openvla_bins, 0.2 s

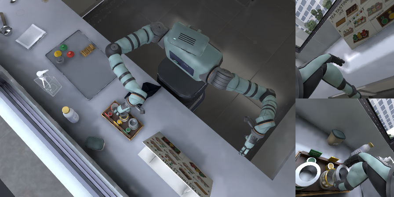R -140 83 1411, -2 33 94, -96 27 -12, 46, tips 13 9 104, 18 67 105, 3 69 105. L 525 254 1337, -2 33 94, 39 -86 32, 81, tips 13 10 103, 18 -89 104, 3 -89 105. Base. Camera 1479, 2 -34 -94

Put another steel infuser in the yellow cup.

130 132 133 128 128 128 98 128 128 128 128 128 128 128 128 128 128 128 128 128 128 128 255 128 128 128 128 128 128 128 128 128 128 128 128
